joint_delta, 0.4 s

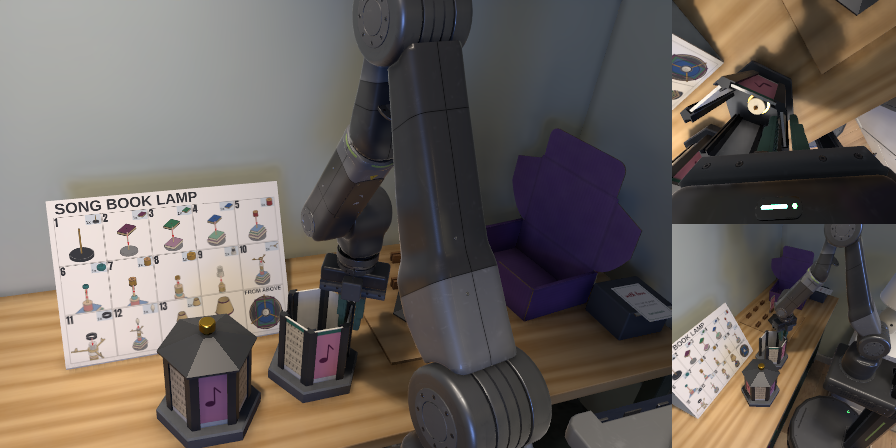R joints -9 38 111 0 31 -141, 437 -8 931, 0 0 -100, -50 -86 -1, 16. Torso joints 540. Base. Camera -328 352 1633, 79 -33 -52, -34 -94 8

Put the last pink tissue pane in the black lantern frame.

R499470497499533502500 B500500500
